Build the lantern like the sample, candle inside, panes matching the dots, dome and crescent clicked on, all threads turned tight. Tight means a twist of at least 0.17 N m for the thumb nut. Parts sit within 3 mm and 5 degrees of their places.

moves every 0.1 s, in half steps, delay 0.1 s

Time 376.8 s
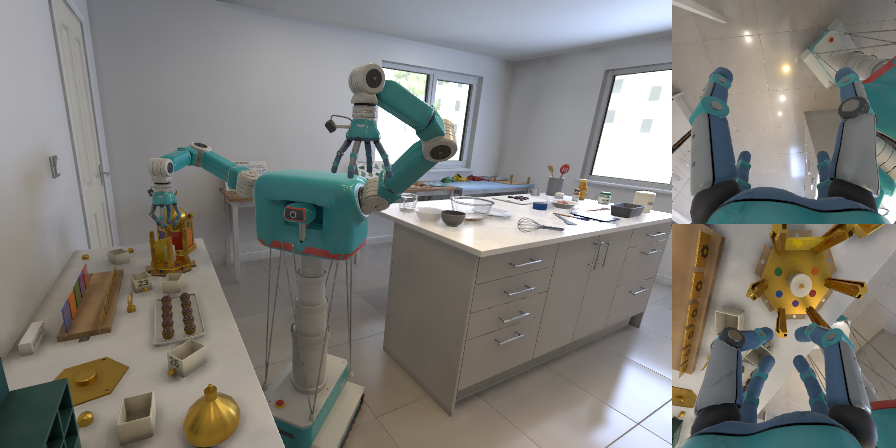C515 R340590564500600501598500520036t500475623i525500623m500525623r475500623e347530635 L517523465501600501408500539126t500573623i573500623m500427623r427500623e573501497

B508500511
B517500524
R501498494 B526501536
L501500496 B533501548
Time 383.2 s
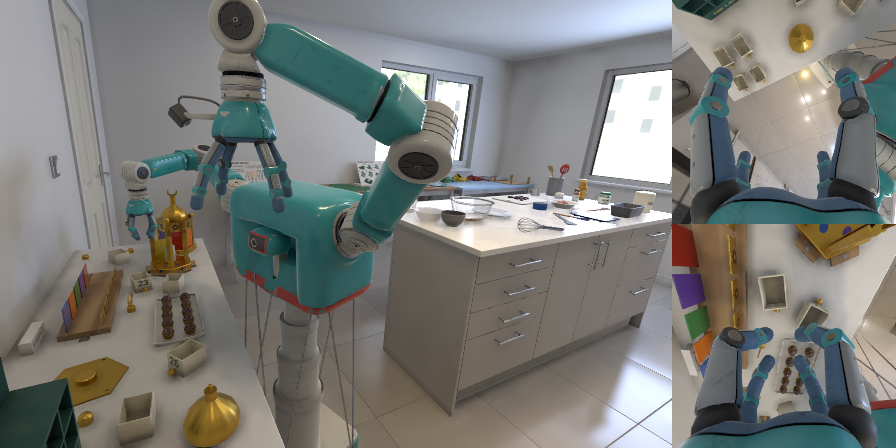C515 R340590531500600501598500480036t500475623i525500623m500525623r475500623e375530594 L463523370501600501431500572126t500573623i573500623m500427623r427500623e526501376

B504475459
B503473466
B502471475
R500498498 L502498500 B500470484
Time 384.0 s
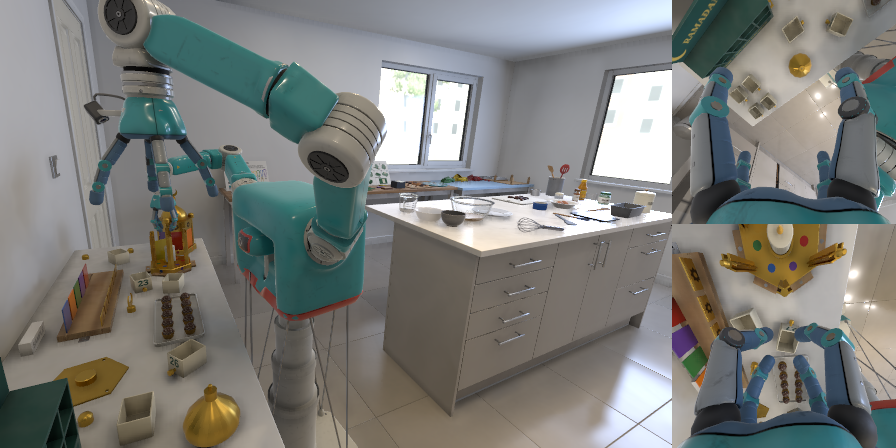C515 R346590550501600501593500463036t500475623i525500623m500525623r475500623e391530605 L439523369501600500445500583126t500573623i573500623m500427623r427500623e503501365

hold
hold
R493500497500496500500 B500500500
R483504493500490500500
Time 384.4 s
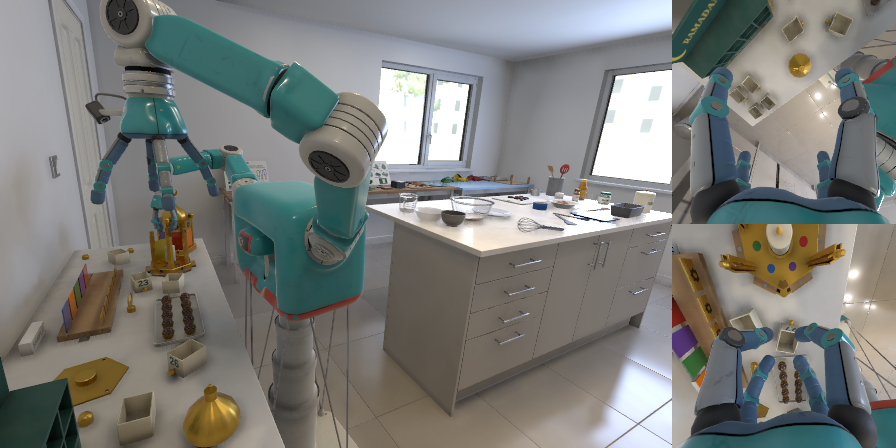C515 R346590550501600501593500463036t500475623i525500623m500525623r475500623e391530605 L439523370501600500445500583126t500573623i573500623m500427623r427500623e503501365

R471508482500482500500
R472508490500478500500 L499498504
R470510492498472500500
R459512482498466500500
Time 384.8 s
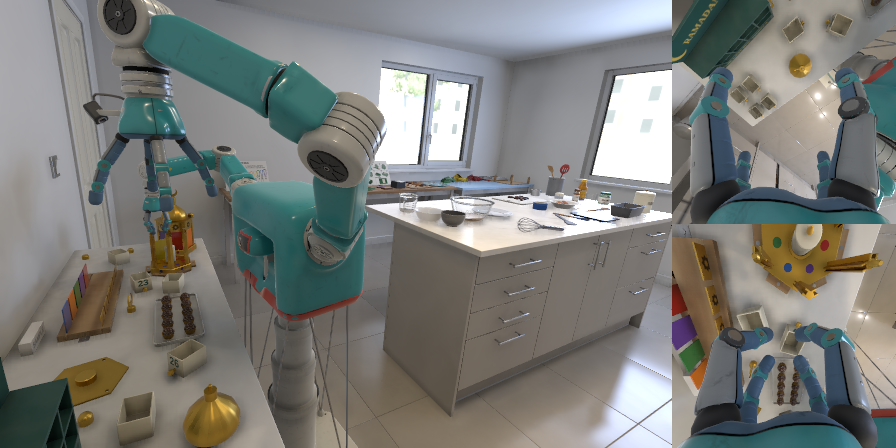C515 R338593547500600501598500480036t500475623i525500623m500525623r475500623e384531601 L439523370501600500445500583126t500573623i573500623m500427623r427500623e503501365

R454514475500464500500 L499498496
R454512477500464500500
R456512480500464500500
R458512480500464502500 L507496503
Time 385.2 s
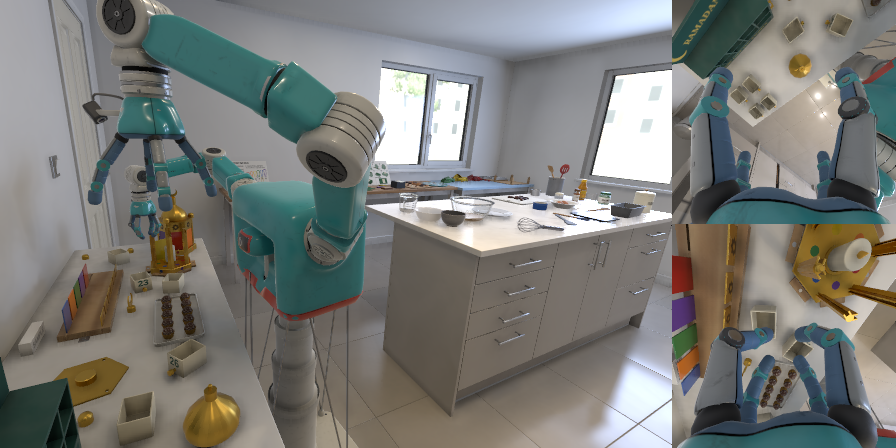C515 R328596542501600501600499508036t500475623i525500623m500525623r475500623e375533596 L439523370501600500445500583126t500573623i573500623m500427623r427500623e503501365

R458512476500464502500
R456512477498464500500
R456512478498464500500
R458512480500464500500
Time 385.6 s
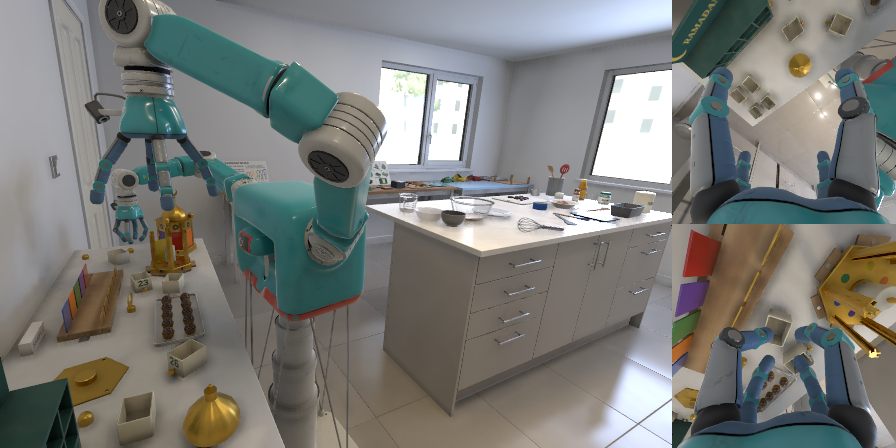C515 R318599536500600500594500535036t500475623i525500623m500525623r475500623e367536589 L439523370501600500445500583126t500573623i573500623m500427623r427500623e503501365

R458512480500464500500 L502498502
R458512480500464500500
R456512480500464500500e472510464
R456512480498464500500
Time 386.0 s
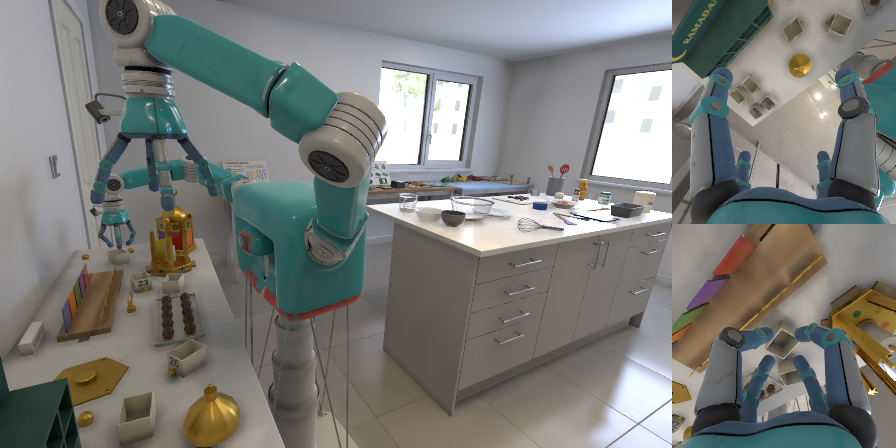C515 R309603532500600501581499559036t500475623i525500623m500525623r475500623e361539581 L439523370501600500445500583126t500573623i573500623m500427623r427500623e503501365

R458510478498464500500
R458512480500464500500
R458512480500464502500
R458514480498464502500
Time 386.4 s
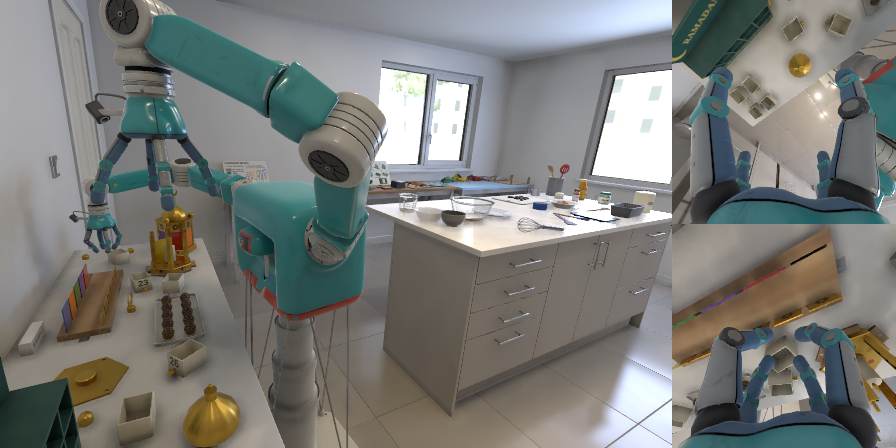C515 R299606527500600501561500579036t500475623i525500623m500525623r475500623e355543572 L439523370501600500445500583126t500573623i573500623m500427623r427500623e503501365

R458514480498464500500
R458514480500464500500
R462514480500468500500
R469514483500474500500
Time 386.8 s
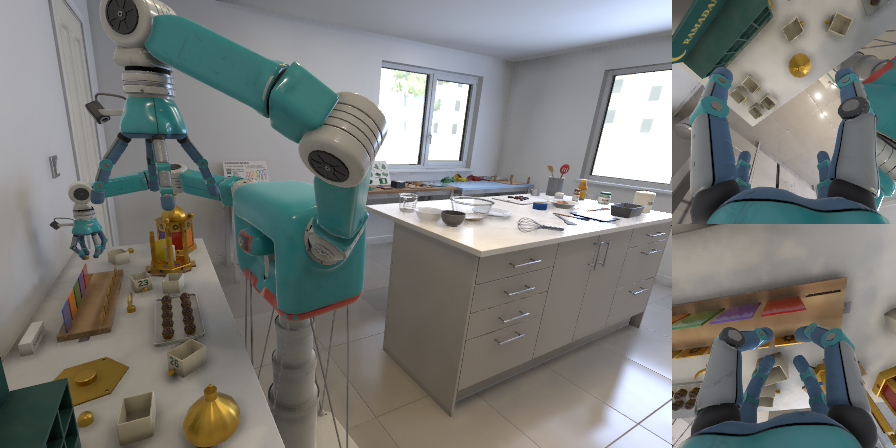C515 R290609522500600500539500592036t500475623i525500623m500525623r475500623e350548562 L439523370501600500445500583126t500573623i573500623m500427623r427500623e503501365

R478514489500482500500
R487512496500488502500
R494506499
R498500500500498500500
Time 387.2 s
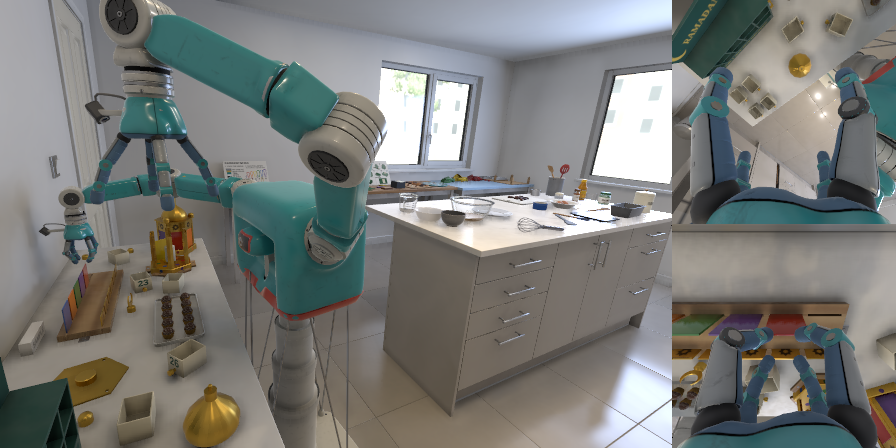C515 R286612521500600500529500596036t500475623i525500623m500525623r475500623e349550557 L439523370501600500445500583126t500573623i573500623m500427623r427500623e503501365

R500498500
hold
hold
hold
hold
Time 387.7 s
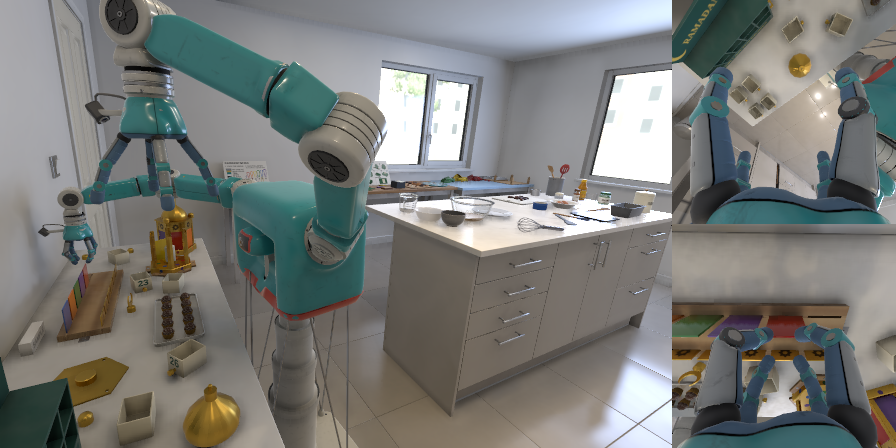C515 R286612520500600500529500596036t500475623i525500623m500525623r475500623e348551556 L439523370501600500445500583126t500573623i573500623m500427623r427500623e503501365

hold
hold
R500504502t500504500i496500500m500495500r505500500
R501514504
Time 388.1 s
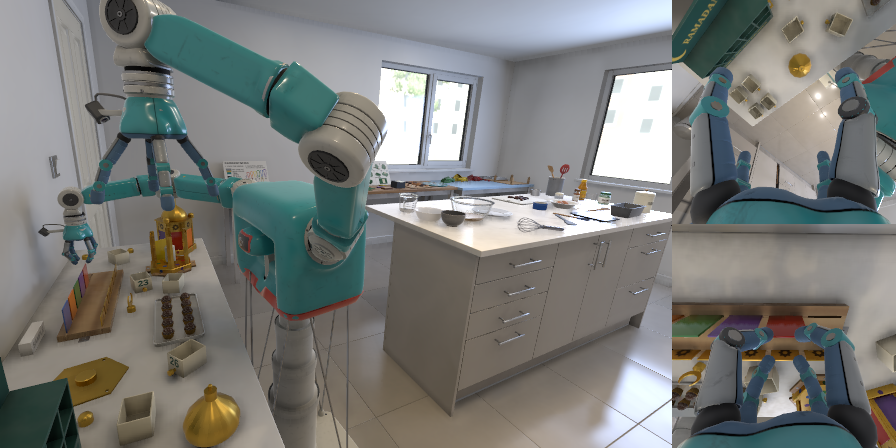C515 R286613520500600500529500596036t500475623i525500623m500525623r476500623e348551556 L439523370501600500445500583126t500573623i573500623m500427623r427500623e503501365

R501526504500502500500t500504500i496500500m500495500r505500500
R501530504t500504500i496500500m500495500r505500500
R500526502498502502500t500504500i496500500m500495500r505500500
R502518502t500504500i496500500m500495500r505500500
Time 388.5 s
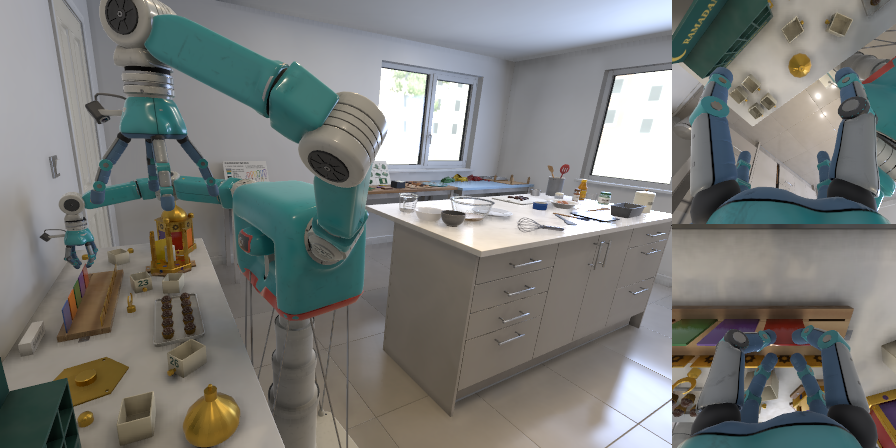C515 R286619521500600500530500595025t500481623i520500623m500519623r481500623e348554556 L439523370501600500445500583126t500573623i573500623m500427623r427500623e503501365

Rt500504500i496500500m500495500r505500500
Rt500504500i496500500m500495500r505500500
R500498500t500504500i495500500m500495500r506500500
Rt500504500i495500500m500494500r506500500
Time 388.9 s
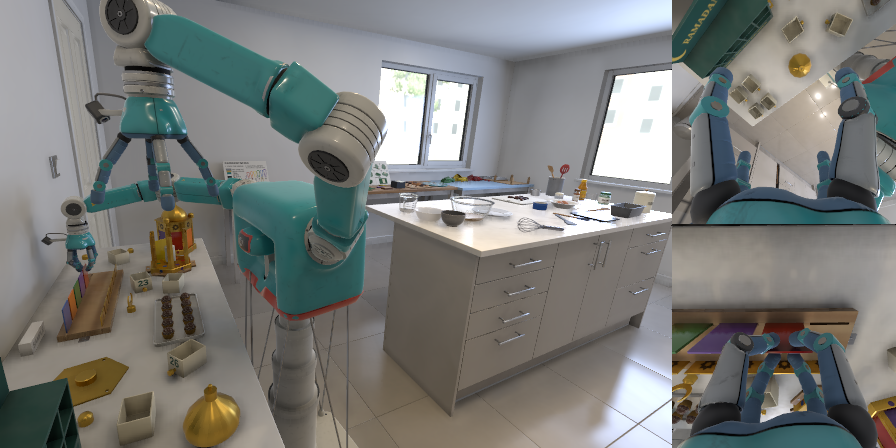C515 R286621521499600500530501595014t500486623i516500623m500513623r487500624e348555556 L439523370501600500445500583126t500573623i573500623m500427623r427500623e503501365

Rt500504500i495500500m500494499r506500499
Rt500504500i495500500m500494499r506500499
Rt500499500i495500500m500494500r501500500
Rt500503498i494500497m500494497r507500497
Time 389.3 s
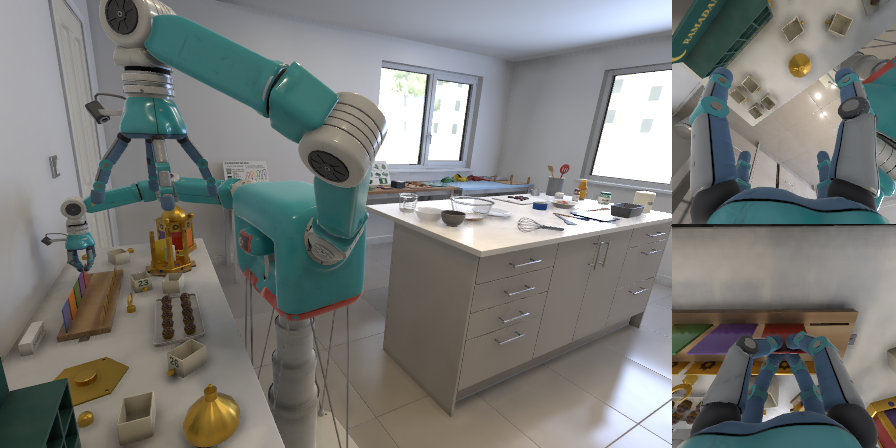C515 R286621521499600500530501595006t500489623i511500624m500509624r491500624e348555556 L439523370501600500445500583126t500573623i573500623m500427623r427500623e503501365

Rt500509494i486500491m500486490r515500490
R502496502t500515491i480500485m500479484r523500484
R502484502t500515491i480500485m500479484r522500484
R503468504t500513492i481500487r521500485
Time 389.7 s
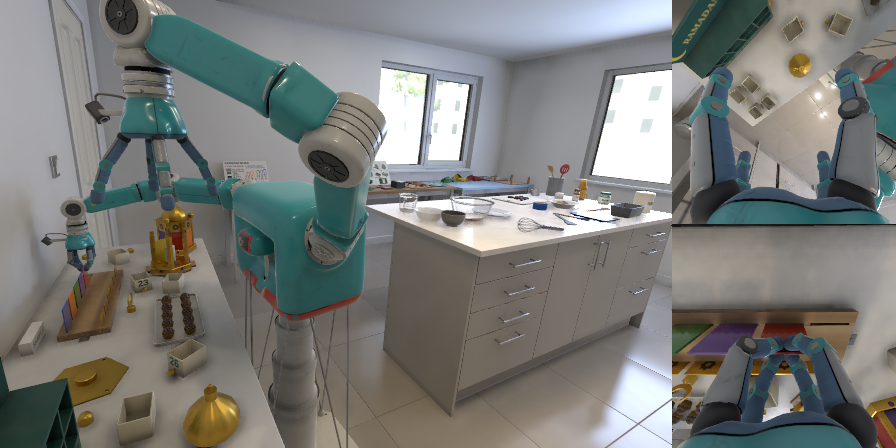C515 R286620521500600500530500595002t500491622i509500622m500507622r493500623e348554557 L439523370501600500445500583126t500573623i573500623m500427623r427500623e503501365

R509448507m500480486
R517430516502500500500t500512493
R531420530
R543416542502500502500
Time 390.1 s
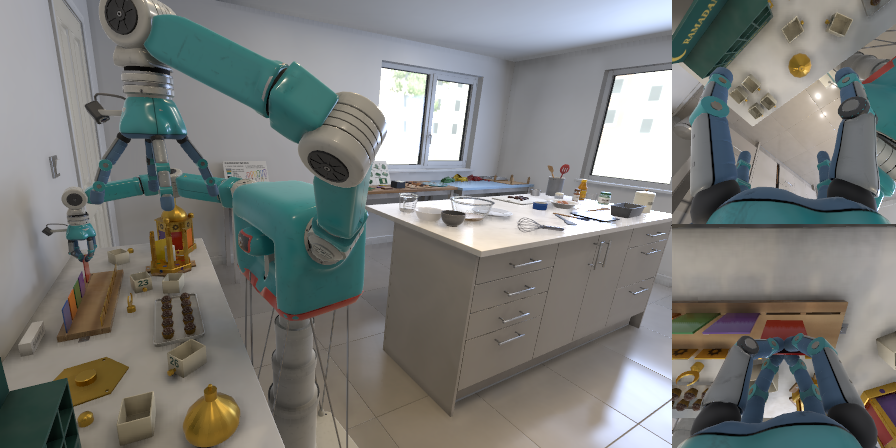C515 R288608524500600501530500595002t500491622i509500622m500507622r493500622e351547563 L439523370501600500445500583126t500573623i573500623m500427623r427500623e503501365

R555422554502500502500
R562430559502500502500
R562432561502500502500
R562434561504500499500
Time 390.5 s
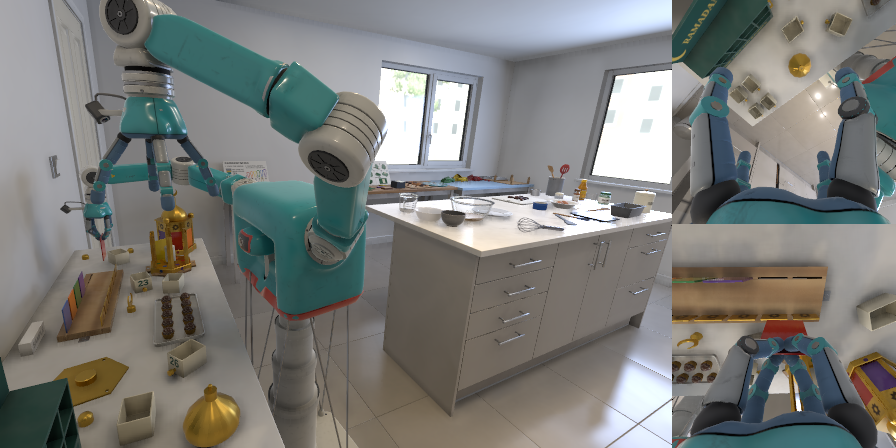C515 R300592536498600502530499595002t500491622i509500622m500507622r493500622e361537581 L439523370501600500445500583126t500573623i573500623m500427623r427500623e503501365

R564438563504500499500
R567442565
R569454568502500502500
R572466572504500501500
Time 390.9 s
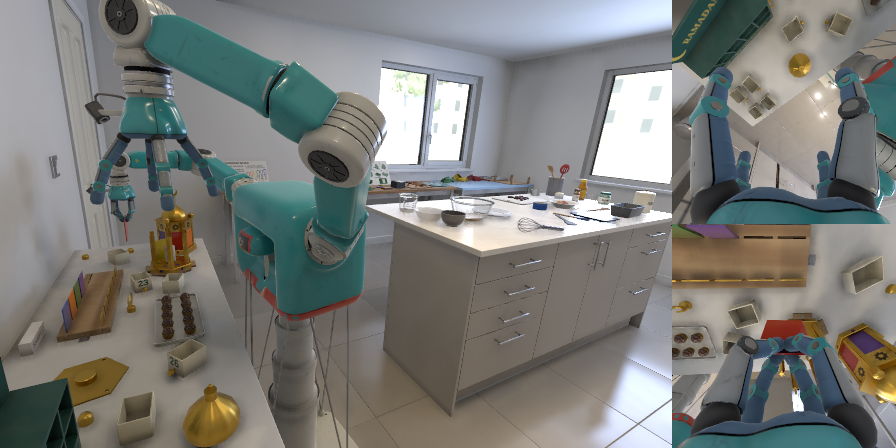C515 R314580550497600504530497595002t500491622i509500622m500507622r493500622e375532595 L439523370501600500445500583126t500573623i573500623m500427623r427500623e503501365

R574482575
R576492575502500500500e587492553
R576498575504500501500
R576500573
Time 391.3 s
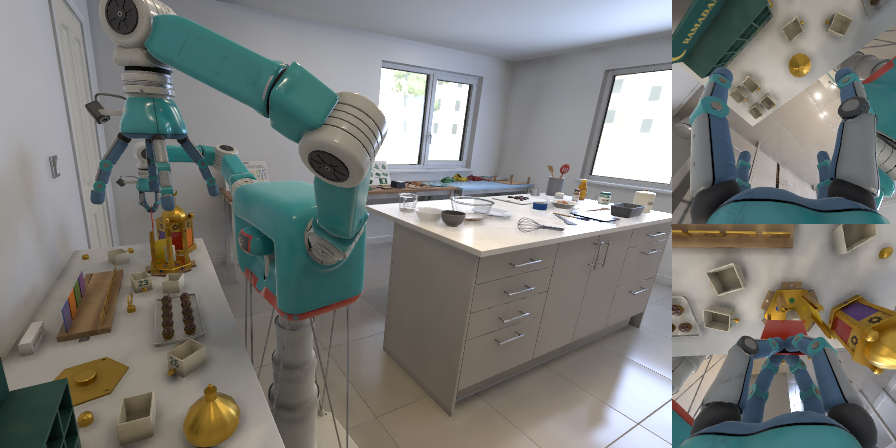C515 R331577566496600507530495595002t500491622i509500622m500507622r493500622e394530607 L439523370501600500445500583126t500573623i573500623m500427623r427500623e503501365

R567502566502500500500
R557502556502500500500
R538504539
R522504523
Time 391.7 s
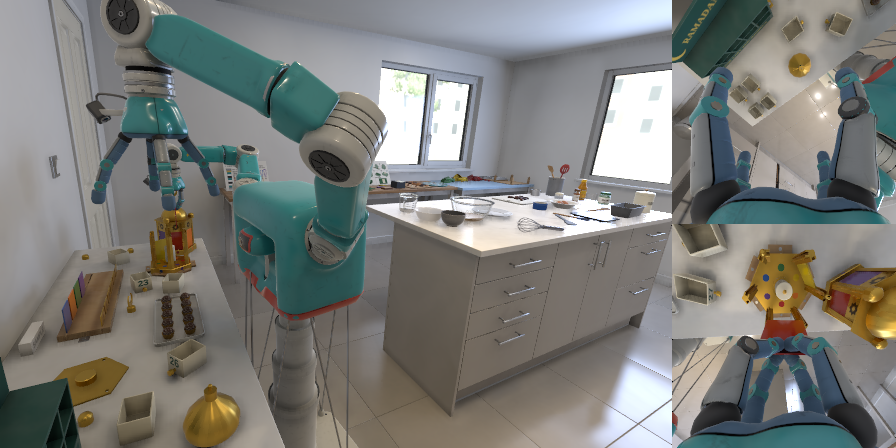C515 R344578580495600509530493595002t500491622i509500622m500507622r493500622e411529612 L439523370501600500445500583126t500573623i573500623m500427623r427500623e503501365

R512502512
hold
R503498504
hold
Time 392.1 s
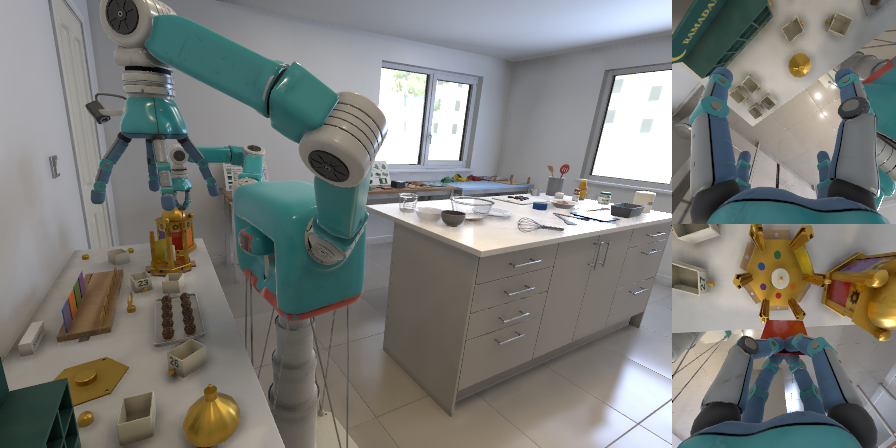C515 R347579582495600509530493595002t500491622i509500622m500507622r493500622e413529612 L439523370501600500445500583126t500573623i573500623m500427623r427500623e503501365

Rm499479486
hold
hold
Ri482500488m499479485
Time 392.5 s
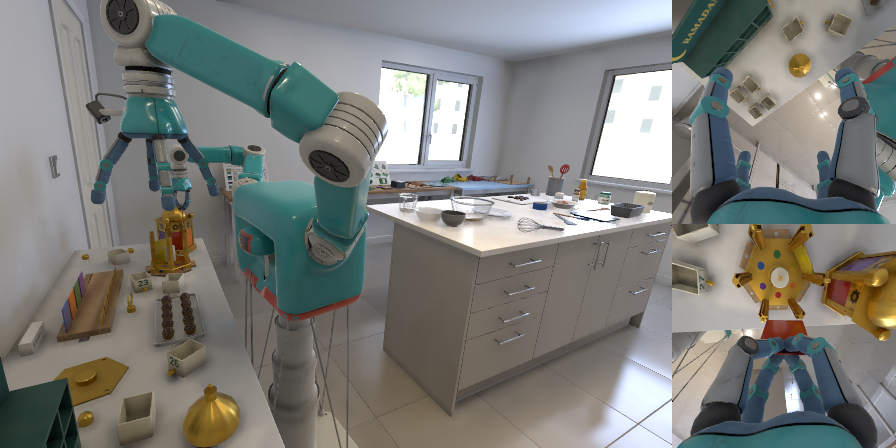C515 R347579583495600509530493595002t500491622i509500622m500507622r493500622e413529612 L439523370501600500445500583126t500573623i573500623m500427623r427500623e503501365

hold
hold
R500500500
R500504500m499479485e498508502
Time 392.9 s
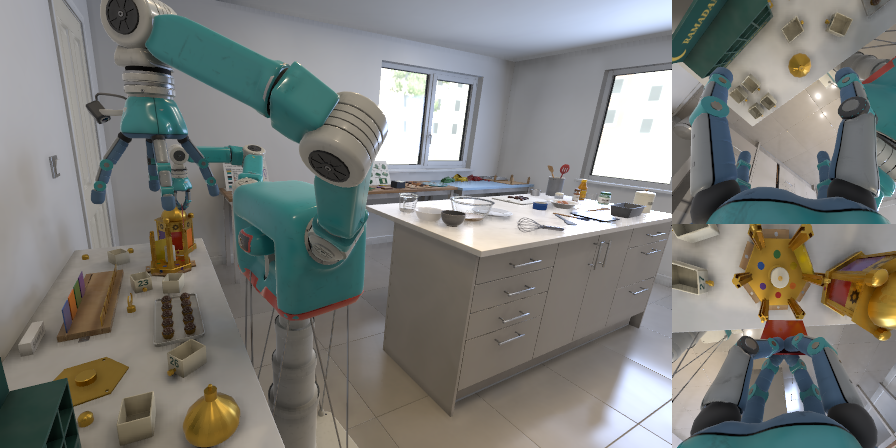C515 R347579582495600509530493595002t500491622i509500622m500507622r493500622e413529612 L439523370501600500445500583126t500573623i573500623m500427623r427500623e503501365

R502508500502498500500m499479485
R502508500m499479485
R502510502m499479485
R502510502m499479485
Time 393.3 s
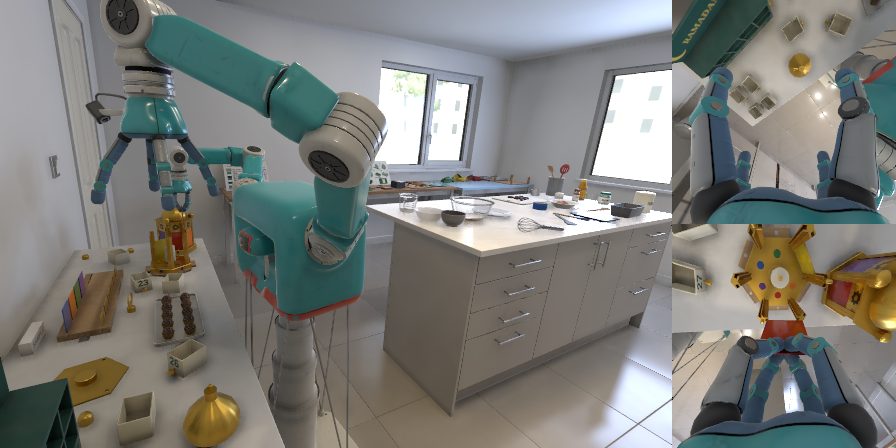C515 R347581582495599509529492595002t500491622i509500622m500507622r493500622e413530612 L439523370501600500445500583126t500573623i573500623m500427623r427500623e503501365

R502508502m499479485
R502506502m499479485
R502506502m498479485
R502504502m498479485
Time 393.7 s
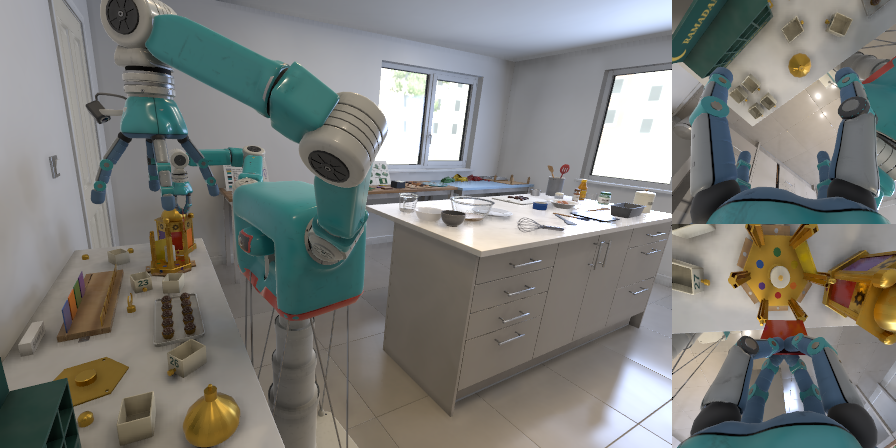C515 R347583583495599509529492595002t500491622i509500622m500507622r493500622e413530612 L439523370501600500445500583126t500573623i573500623m500427623r427500623e503501365

R504502501m498479485
R504500499m498479485
R504502497m498479485
R500502498498500498500m498479485
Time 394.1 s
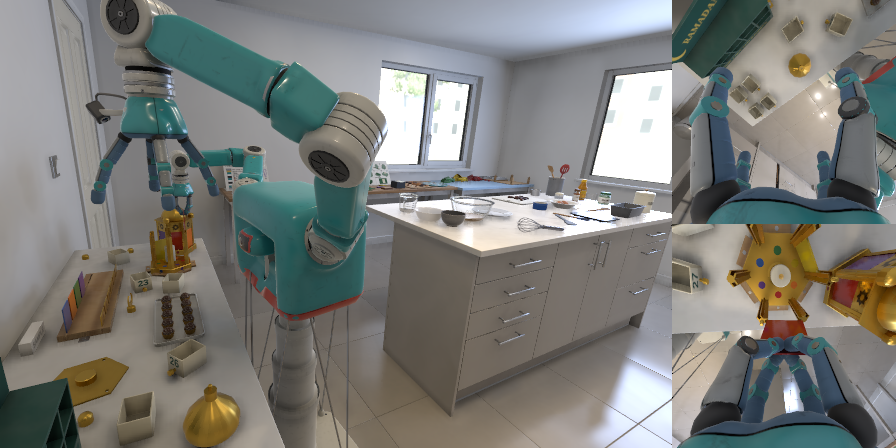C515 R348584583495599509529492595002t500491622i509500622m500507622r493500622e414530613 L439523370501600500445500583126t500573623i573500623m500427623r427500623e503501365

R498502502493500497500m498479485
R497502505491500497500m498479485
R497502505493500497500m498479485
R499504506493500497500m498479485
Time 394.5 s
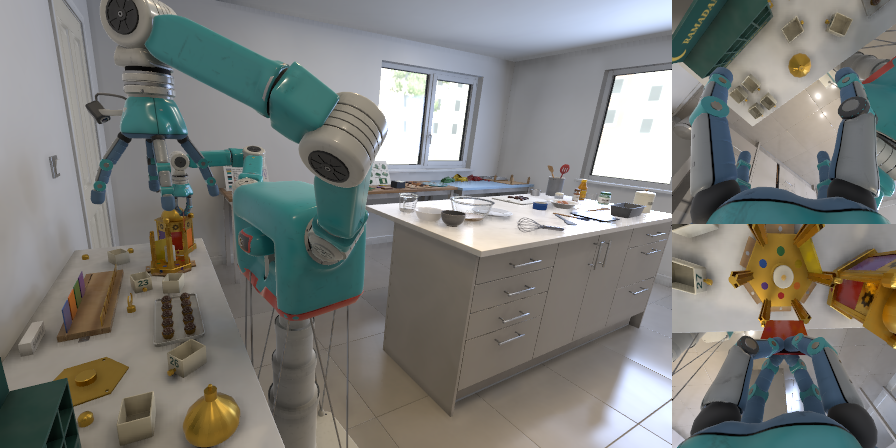C515 R347585583497600505529496596002t500491622i509500622m500507622r493500622e413530613 L439523370501600500445500583126t500573623i573500623m500427623r427500623e503501365

R497506509491500497500m498479485
R497506507491500497500m498479485
R499506504m498479485
R500506502498500498500m498479485
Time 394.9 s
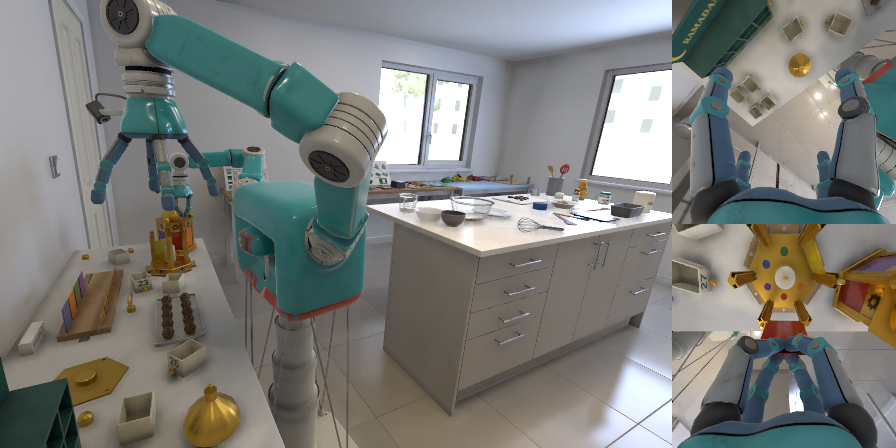C515 R346587584500600500529501596002t500491622i509500622m500507622r493500622e413530613 L439523370501600500445500583126t500573623i573500623m500427623r427500623e503501365

Rm498479485r522500485
Rt499512493m498479485
Rt499512493m498479485
Rt499512493m498479485
